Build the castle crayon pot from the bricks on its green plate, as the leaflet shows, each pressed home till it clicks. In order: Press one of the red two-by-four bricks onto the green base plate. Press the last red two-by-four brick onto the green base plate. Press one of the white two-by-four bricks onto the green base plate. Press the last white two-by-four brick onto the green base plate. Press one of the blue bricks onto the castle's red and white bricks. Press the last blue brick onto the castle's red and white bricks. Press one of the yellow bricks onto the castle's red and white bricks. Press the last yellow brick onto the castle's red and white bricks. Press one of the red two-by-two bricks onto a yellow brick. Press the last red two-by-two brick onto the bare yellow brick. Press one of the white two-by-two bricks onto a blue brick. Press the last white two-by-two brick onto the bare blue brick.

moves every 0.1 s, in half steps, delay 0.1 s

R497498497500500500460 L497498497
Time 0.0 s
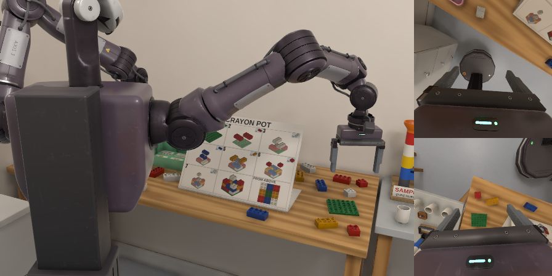C519 R606621518500600500400500503110e549534470 L446617559500600500600500497110e384511522

R495508507500492500460
R491522524500480500460
R489540545500466500500
R485556564501450499500
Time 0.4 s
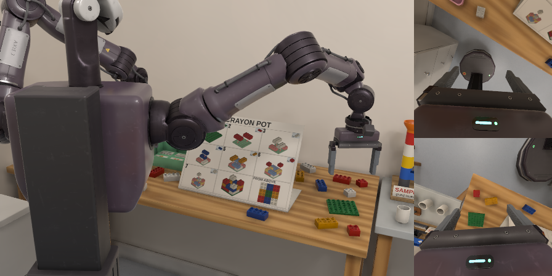C519 R605626524500600500401500487098e551537473 L446617558500600500600500497110e384511522

R483566574501442499467
R481568575501442499500 L499500499
R483562568501446499500
R486552560500452500500
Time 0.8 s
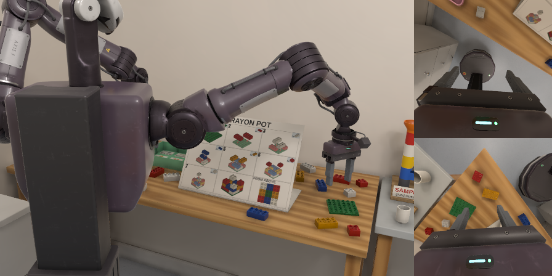C519 R601643542500600500418500442065e555544485 L446618559500600500600500497110e384511522

R489538545500464500500
R491526526503476500500
R495510512503488500500
hold
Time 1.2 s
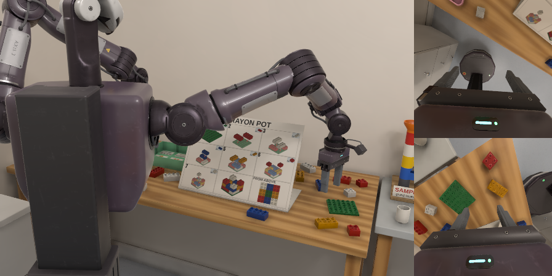C519 R600648548499600500428499430065e556547492 L446617559500600500600500497110e384511522

hold
hold
R496498498
hold
hold
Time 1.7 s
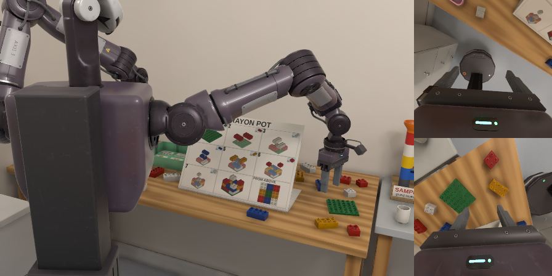C519 R600648548499600500428500430065e556547493 L446617559500600500600500497110e384511522

R495496494
hold
R496496496
hold
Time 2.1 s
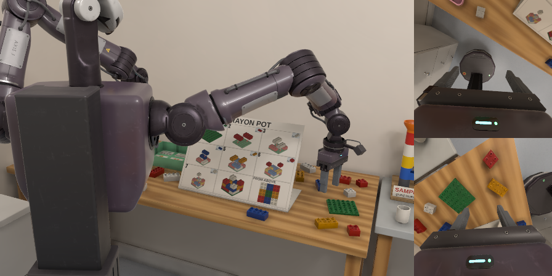C519 R599648548499600500428500430065e556547492 L446617559500600500600500497110e384511522

hold
hold
B503496502
B508488506
B515479511
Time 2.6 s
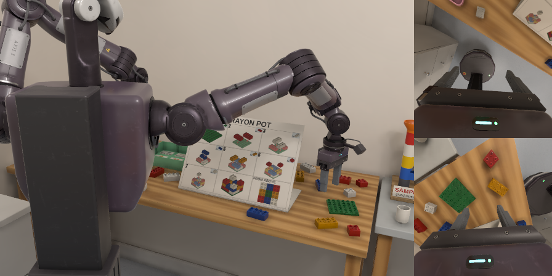C519 R600647550500600500429500430065e558547495 L447617560500600500600500498110e386511523

B521470515
B527462519
B531456522
B534453524
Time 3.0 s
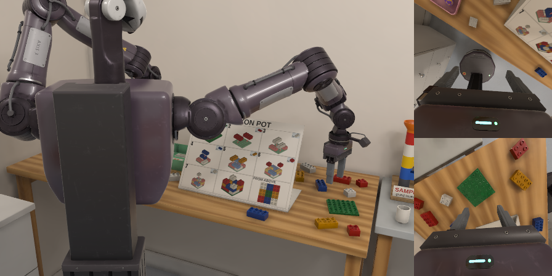C519 R612648571499600500433500426065e573547513 L459618572500600500600500504110e399511531

B535452525
B534452525
B533454524
B530459522
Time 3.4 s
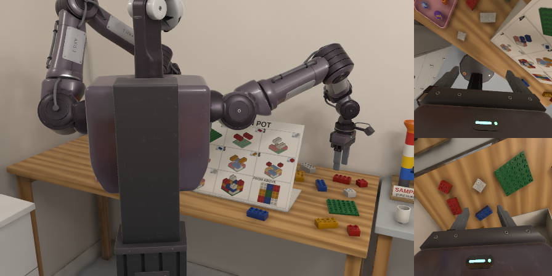C519 R625648600499600500439500421065e590547539 L472618589500600500599500511110e415511544

B526464518
B520471515
B514479511
B508489506
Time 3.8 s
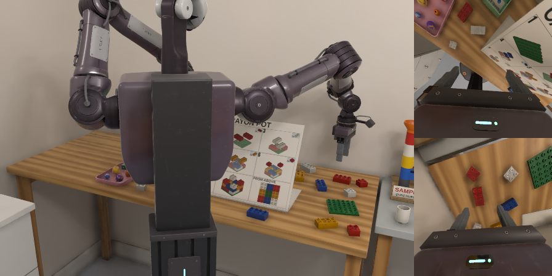C519 R633648620499600500443499418065e600547555 L480618601500600500599500516110e425510552

hold
hold
hold
hold
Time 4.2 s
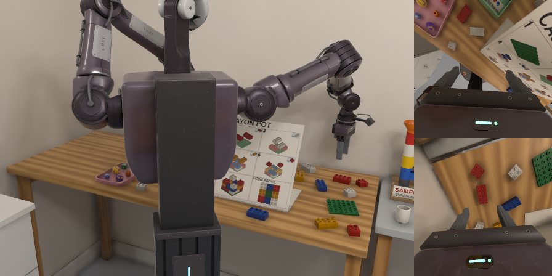C519 R632647619500600500443500418065e601547556 L479617600500600500599500517110e425510552

hold
hold
hold
hold
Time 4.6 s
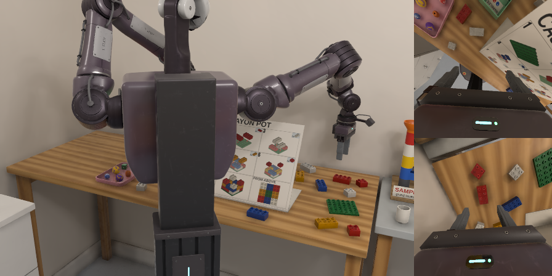C519 R633648620499600500443499418065e601547557 L480618601500600500599500517110e426511553

R500518493500498500490
R504544491500494500481
R507564489502492499500
R507570491502492499500
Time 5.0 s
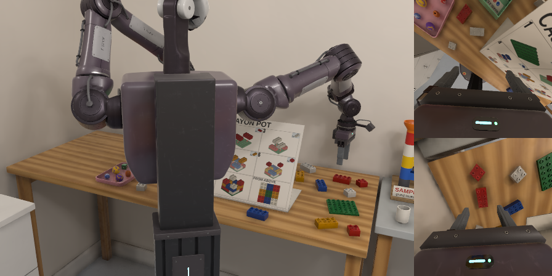C519 R634657619499600500446500416065e602552558 L480617601500600500599500517110e426511553

R503564494
R501554495501498497500
R498540497
R498526497500500500475
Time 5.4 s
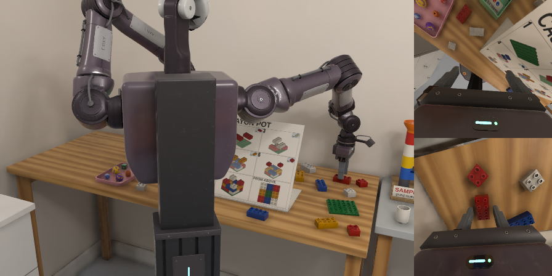C519 R634671618500600500448500415039e603559560 L480617601500600500599500517110e426511553

R498512497
hold
R498502497
hold
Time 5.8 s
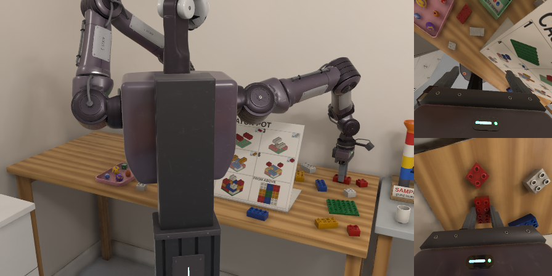C519 R634671618500600500448500415031e603560562 L480617601500600500599500517110e426511553

hold
R497480495502496499500
R495458491502492499500
R491442477500488500500e492448482 L498498497
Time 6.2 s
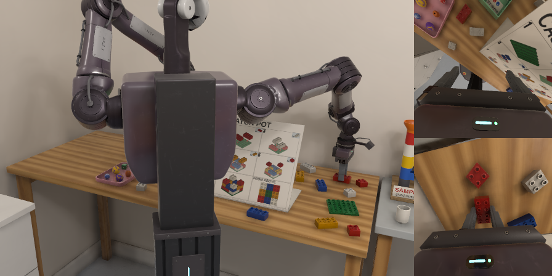C519 R634666617500600500452501412031e604557559 L480618601500600500599500517110e426511553

R488438456500486500500e487432473
R483448436500484500500e488434456
R479470413500482500500e493448441
R476488396498482501500
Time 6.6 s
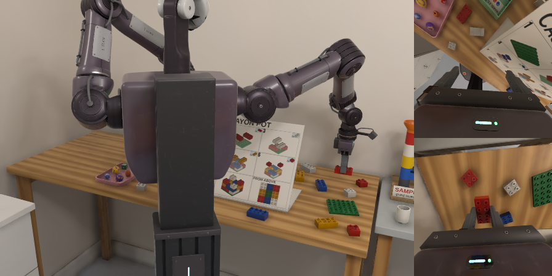C519 R631657605501600501462501408031e601542548 L480617601500600500599500517110e426510553

R474496392498484501500
R473496395500486500500
R474494397500484500500
R476500408498484501500
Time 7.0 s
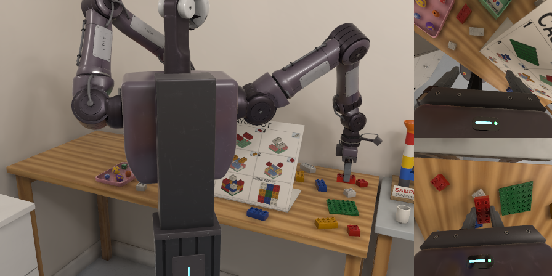C519 R625657582500600501474501404031e596531535 L480617601500600500599500517110e426511553

R480514423498484501500
R487524450500488500500
R494526478500492500500
R498520492
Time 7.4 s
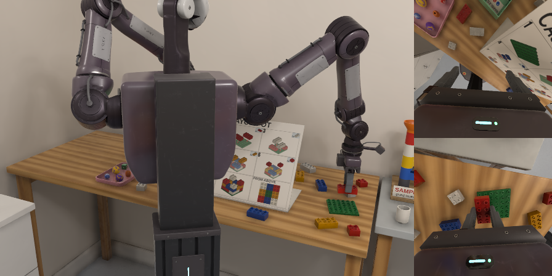C519 R622661570500600500483500401031e595530532 L480617601500600500599500517110e426511553

hold
hold
hold
hold
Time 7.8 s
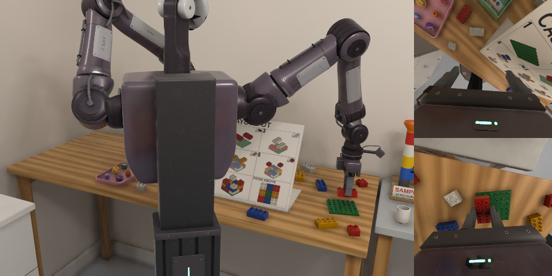C519 R622662570500600500483500401031e595531533 L480617601500600500599500517110e426511553

hold
R500498500
R500498500
hold
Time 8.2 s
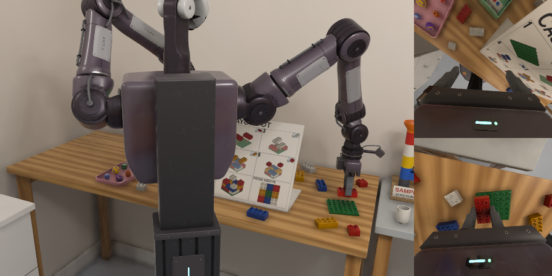C519 R623662570500600500483500401031e595531533 L480617601500600500599500517110e426511553

hold
R499512498
R500524500
R500524500
R499520498
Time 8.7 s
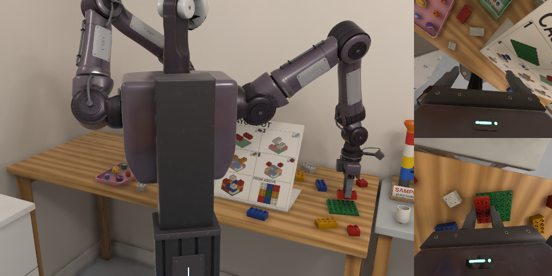C519 R623667571500600500483500401031e598534534 L480617601500600500599500517110e426511553

R498514497
R498510497
hold
hold
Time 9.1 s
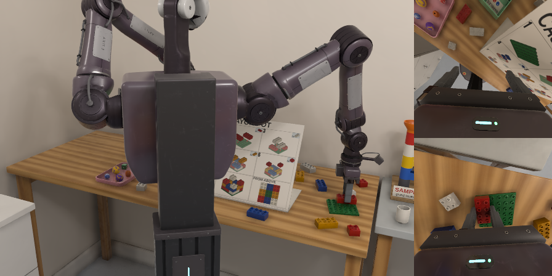C519 R623669570500600500483500401031e599535535 L480617601500600500599500517110e426511553

hold
R499506498
R499510498
R499514498
R499518498
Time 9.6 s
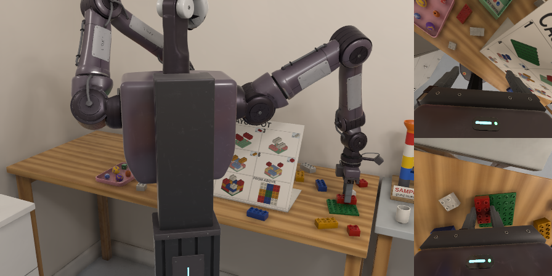C519 R623669570500600500483500401031e599536535 L480617601500600500599500517110e426511553

R499518498
R499514498
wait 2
R499506498500498500510
R499500498500498500512
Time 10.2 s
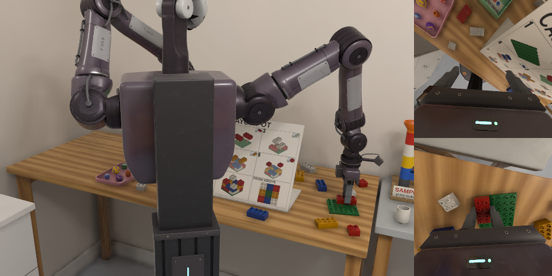C519 R623670570500600500483500401031e599536536 L480618601500600500599500517110e426511553

hold
hold
R496496498
R496494498
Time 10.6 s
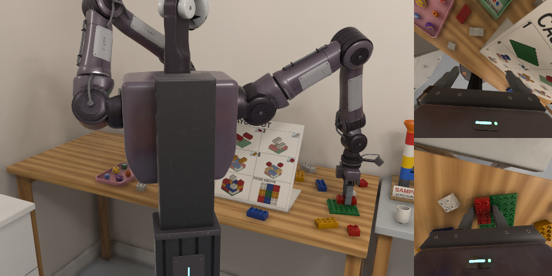C519 R623670571500600500484500401043e599536535 L480617601500600500599500517110e426511553

hold
hold
hold
R499496498 L499498498
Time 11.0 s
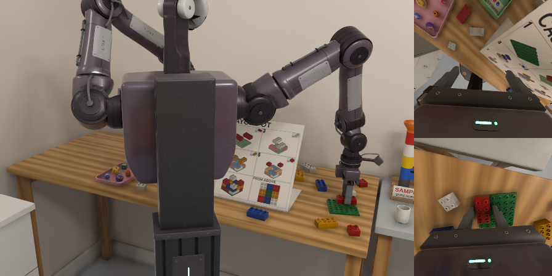C519 R623670571500600500484500401043e599536535 L480617601500600500599500517110e426511553

R499488498e501492502 L498490497e504492502
R498476497e501482502 L498478497e504480502
R498466497e502470503 L498466497e504470502
R499458498e501464502 L498458497e504462502
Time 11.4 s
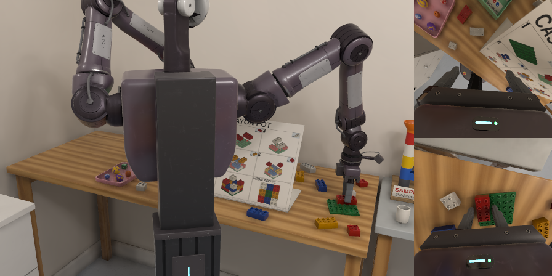C519 R623666570500600500484500401043e599531535 L480614601500600500599500517110e426506553

R499450498e500458500 L499450498e504458500
R499448498e497456499 L499448498e503458498
R499454498e501460502 L499456498e503462501
R498460497e502464503 L496460498e504462502
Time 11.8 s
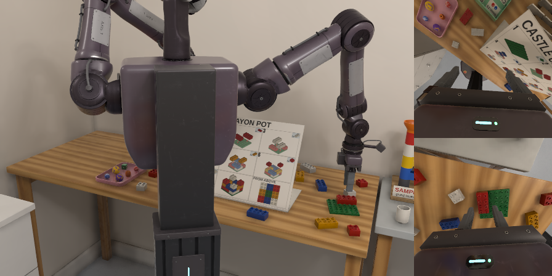C519 R623655571500600500484500401043e598521535 L480603601500600500599500517110e426497552

R499460498e502464503 L497460499e504462502
R497462499e504466502 L499462498e505464504
R496460498e503464501 L498462497e505464504
R498460497e504464502 L498462497e505462504
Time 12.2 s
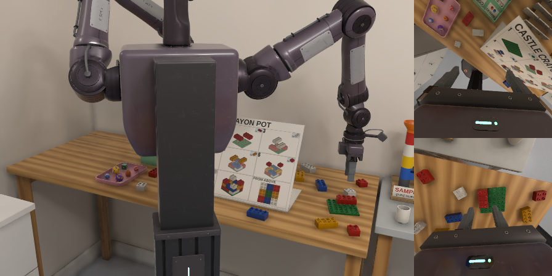C519 R623647571500600500484500401043e598512535 L480595601500600500599500517110e426488552

R499456498e501462502 L498456497e504460502
R499458498e502464503 L498458497e504462502
R498460497e502464503 L498460497e505464504
R498462497e504466502 L498462497e505464504
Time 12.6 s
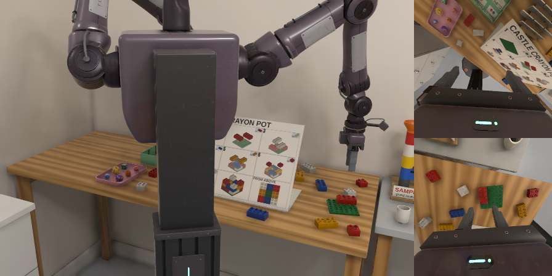C519 R623637570500600500484500401043e598503535 L480584601500600500599500517110e425479552

R499460498e503464501 L499460498e504462502
R499458498e501464502 L499460498e504462502
R499460498e502464503 L496460498e505462504
R498458497e502464503 L496460498e504462502
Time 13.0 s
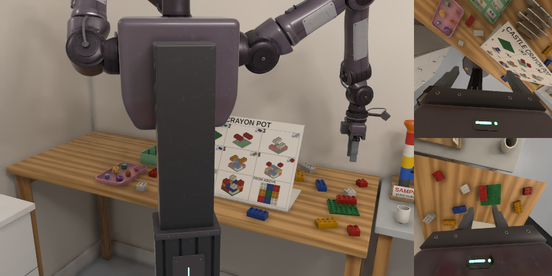C519 R623628571500600500484500401043e598494535 L480575601500600500599500517110e426470552

R498460497e504464502 L498462497e505462504
R496468498e508470505 L498468497e507464508
R499480498e509480507 L498480497e508474509
R499490498 L499492498
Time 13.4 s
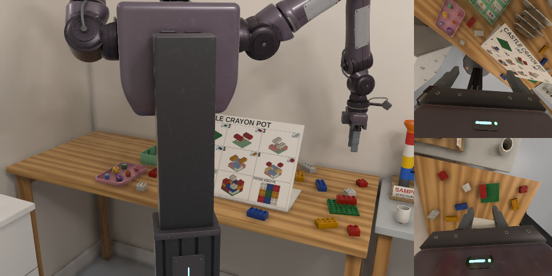C519 R623621571500600500484500401043e599487536 L480569601500600500599500517110e426462553

R499496498
hold
hold
hold
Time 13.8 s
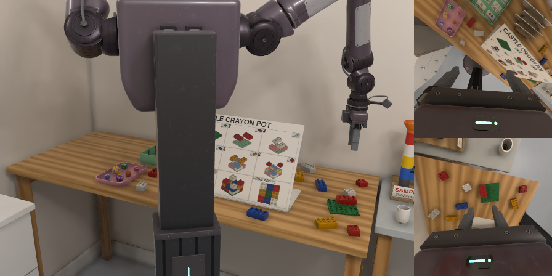C519 R623621571500600500484500401043e599487536 L480569601500600500599500517110e426462553

R482506485500498500522 L481510488500490500500
R463518473500496500500 L463524477500478500500
R442528460500492500500 L444538468502466499500
R427536448502488499500 L429550463502456499500e441516518
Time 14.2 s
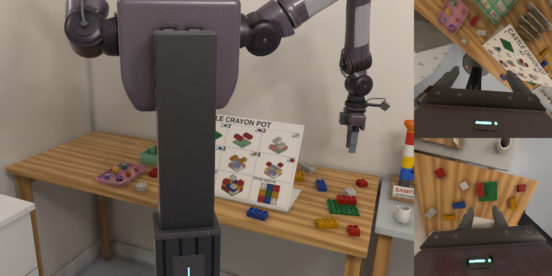C519 R618624567500600500486500401043e599487535 L475573598500600500596500528110e420462553

R420540443502486499500 L422556458500452500500e432526526
R419540441500486500500 L422556458500452500500
R420542443500488500500 L425556459500452500500e435532520
R421542444500488500500 L425556459500452500500e425542523
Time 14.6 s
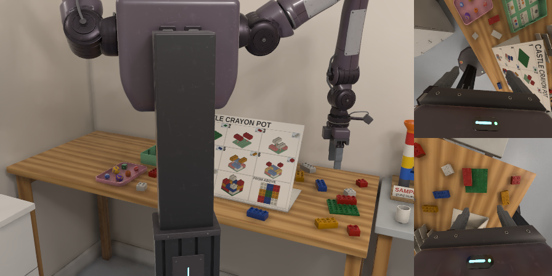C519 R598635553500600500498500400065e601491537 L456587588500600500576500565110e404469558

R415540450500486500500 L424556457500452500500e414558523
R410536458500488500500 L424556457500452500500e404576519
R403532469500488500500 L421558456501452502500e400588508
R398528481500488500500 L419558457501452502500e401596493
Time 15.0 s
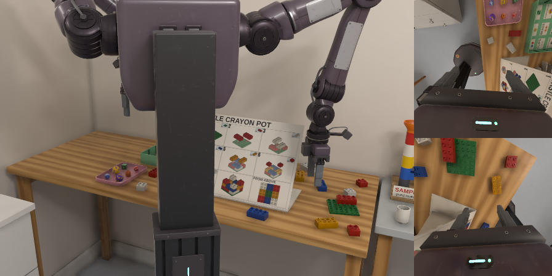C519 R578644544500600500508500400065e606503541 L439600579500600500547499588110e382485561

R398524493500486500500 L422556458498450501500e401602474
R398518504501482502500 L425556459498450501500e405604454
R397512519500482500500 L424558457501452502500e410606430
R397506530500484500500 L424556457501452502500e420604408
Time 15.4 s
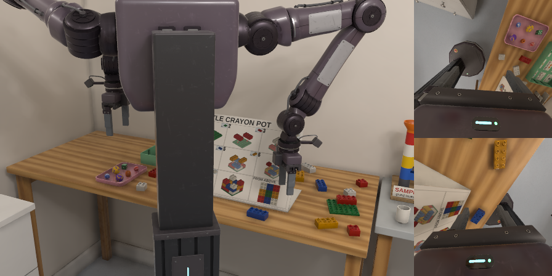C519 R558648544500600500518500402065e609521545 L424612572500600500515500599110e360508550

R401502537500484500500 L422556458500452500500e436594387
R403500541500486500500 L423558460500452500500e453584377
R404500542500486500500 L424558457500450500500e472564373
R407500543500486500500 L424558457501450502500e487542375
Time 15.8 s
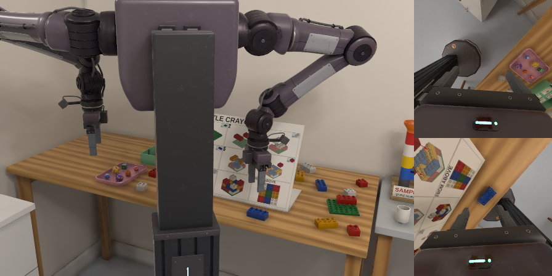C519 R535648553500600500530501404065e605547554 L407625562500600500477500597110e349527522

R408500545500486500500 L425556459501452502500
R405500544499486498500e401602584 L425554459500452500500
R404500542499486498500e389570600 L435550464500458500500
R405498540499486498500e388534605 L446542471501466502500e507494461
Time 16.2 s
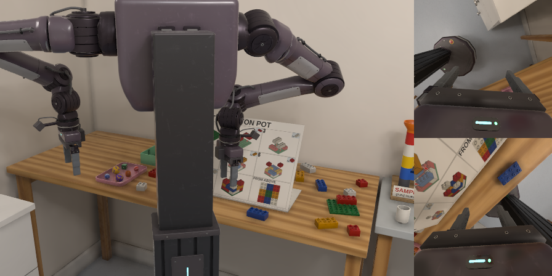C519 R511648565499600500541501409065e585568572 L388639552500600500440500580110e350530502

R406500541500486500500e388506601 L463528480501476502500e504492479
R407500543500488500500e389486591 L480514486500486500500
R406498541500486500500e390472581 L491504493500492500500
R406498541500486500500e390460569
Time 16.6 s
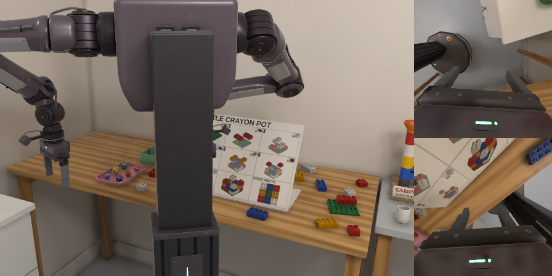C519 R492648574500600500549500413065e559566593 L382643549500600500431500572110e351529498

R407498543500486500500e391452559 L503498498
R406498546498486501500e393444547
R411502550499482503500e406452530
R416504559501478502500e419472513
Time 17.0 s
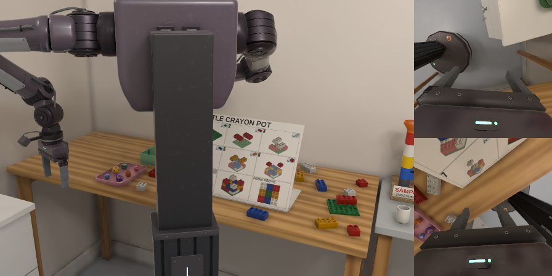C519 R471648584500600500559500419065e536555603 L382643549500600500430500572110e351529498

R427508569501480502500e429486502
R436510577501482502500
R449514588501480502500
R462518594501480502500
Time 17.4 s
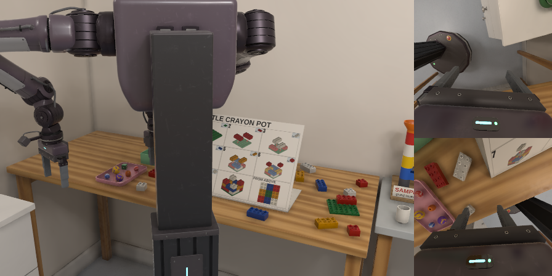C519 R455651601500600500571500429065e521553603 L382643549500600500430500572110e351529498

R479522598501480502500
R492524597501480502500
R502522590501482502500
R504518574500484500500
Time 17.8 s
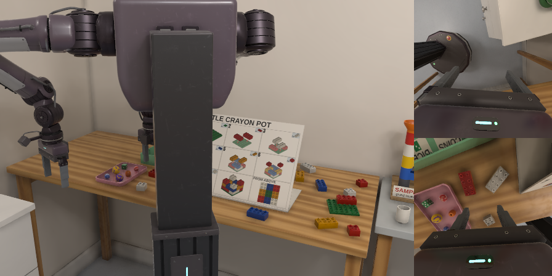C519 R450656623500600500581500441065e511552600 L382643549500600500430500572110e351529498

R504512551502488499500
R506506529503494501500
R507502512
hold
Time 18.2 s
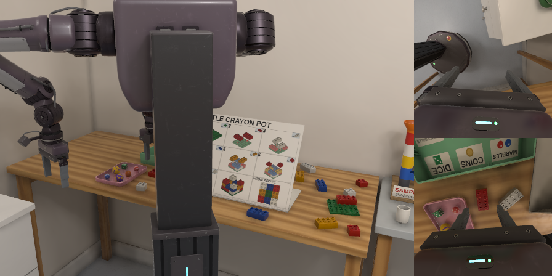C519 R450659633500600500585500448065e505553598 L382644549500600500430500572110e351529498

hold
hold
hold
hold
R504498495 L503498498
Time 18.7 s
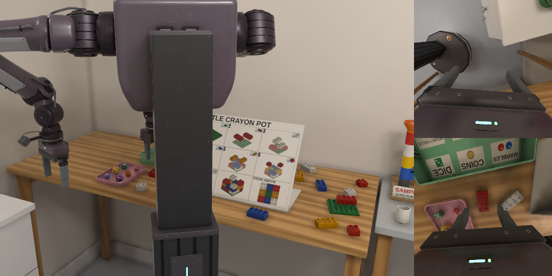C519 R450659633500600500585500448065e505553598 L382644549500600500430500572110e351529498

hold
R505498497
L503498498
hold
hold
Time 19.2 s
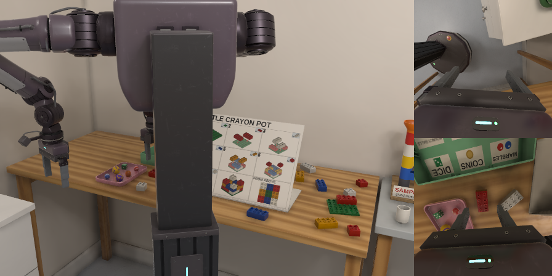C519 R451659633500600500585500448065e506553598 L382643549500600500430500572110e351529498

Re494510494
Re499520491
Re500524488
Re500526488
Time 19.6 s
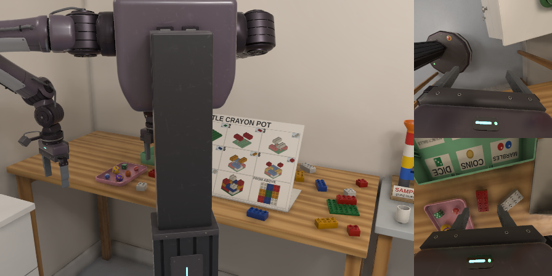C519 R451659633500600500585500448065e507556597 L382643549500600500430500572110e351529498

Re500524488
Re500524488
Re499522487
Re499522487
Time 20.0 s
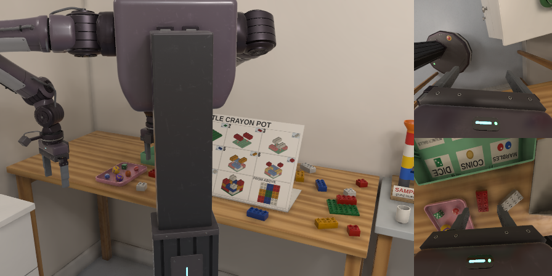C519 R451659633500600500585500448065e509562595 L382643549500600500430500572110e351529498

Re502522487
Re502522487
Re501522486
Re503524485
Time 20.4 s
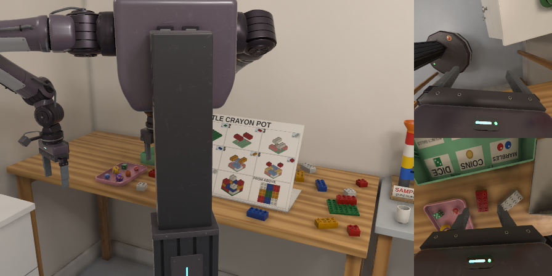C519 R451659633500600500585500448065e510567592 L382643549500600500430500572110e351529498

Re502524483
Re501524481
Re501526481
Re501526478
